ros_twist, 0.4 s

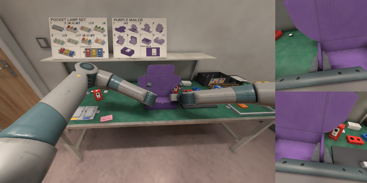R 791 -144 25, 79 18 -58, 23 -97 0, 10. L 741 74 23, 79 18 -59, 23 -97 1, 10. Base. Camera 136 17 497, 81 16 -57, 19 -98 0

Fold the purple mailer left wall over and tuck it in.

right_twist: {linear: {x: 0.000, y: 0.000, z: 0.000}, angular: {x: 0.00, y: 0.00, z: 0.00}}
right_gripper: {position: 0.008}
left_twist: {linear: {x: -0.001, y: 0.000, z: 0.005}, angular: {x: 0.00, y: 0.01, z: -0.01}}
left_gripper: {position: 0.008}
cmd_vel: {linear: {x: 0.000, y: 0.000}, angular: {z: 0.000}}
